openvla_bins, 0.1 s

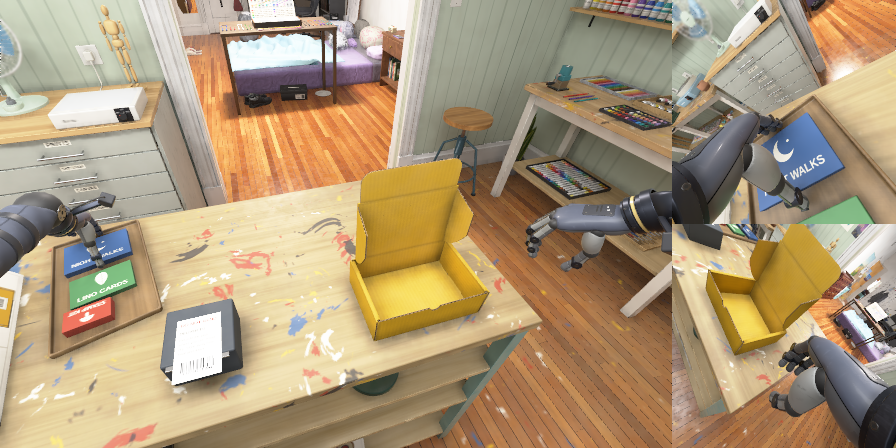R 403 63 595, -4 72 69, -78 -46 43, 40, tips 15 19 124, 21 74 125, 4 75 125, -13 75 122, -28 77 109. L -590 58 785, 0 74 67, 53 56 -63, 96, tips 15 17 121, 21 -110 122, 4 -110 123, -12 -111 120, -28 -107 101. Base. Head -1 42. Camera 592, 0 -74 -67

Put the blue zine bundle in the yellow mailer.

128 128 128 128 128 128 107 128 128 128 128 128 128 128 128 128 128 128 128 128 128 128 128 129 128 128 128 128 255 128 128 128 128 128 128 128 128 128 128 128 128 128 128 128 128 128 128 128 128
